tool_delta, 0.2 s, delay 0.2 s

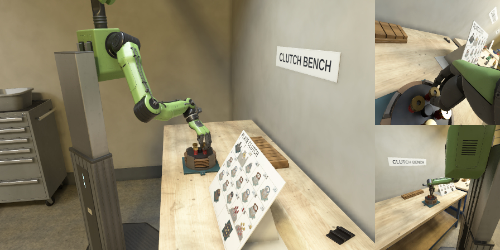R 57 534 1246, 2 100 -2, 59 -2 -80, 15, tips 15 31 124, 25 63 126, 5 58 124, -10 43 56. Base. Camera 646, -2 32 95, 100 5 0

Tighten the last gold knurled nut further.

R501500500500500501502t500498500i499502500m500501500r500500500 B500500500
